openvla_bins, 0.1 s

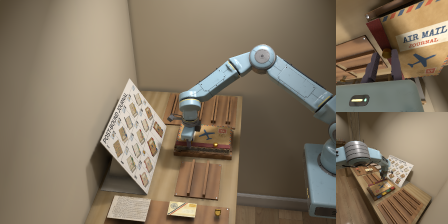R 97 116 1772, 6 80 60, 27 -59 76, 29. Base. Camera 1240, -5 -79 -61

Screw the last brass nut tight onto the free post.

128 128 128 128 128 128 0 128 128 128
